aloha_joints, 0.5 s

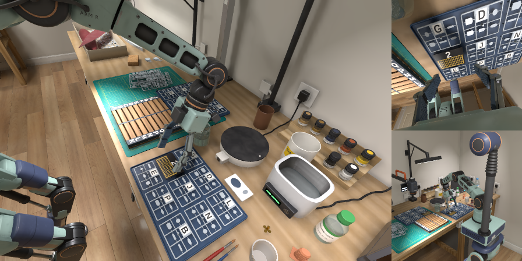R joints 17 70 -7 52 -3 84 -20, 529 -228 863, -45 0 -89, 0 -100 1, 99. Torso joints 398. Base. Camera 371 -590 1338, 42 60 -68, 85 -52 6
[0.293, 1.217, -0.124, 0.905, -0.049, 1.463, -0.341, 0.72, 0.398, 0.000, 0.000, 0.000]

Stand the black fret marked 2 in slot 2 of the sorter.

[0.301, 1.262, -0.124, 0.868, -0.051, 1.454, -0.344, 0.72, 0.398, 0.000, -0.001, 0.000]
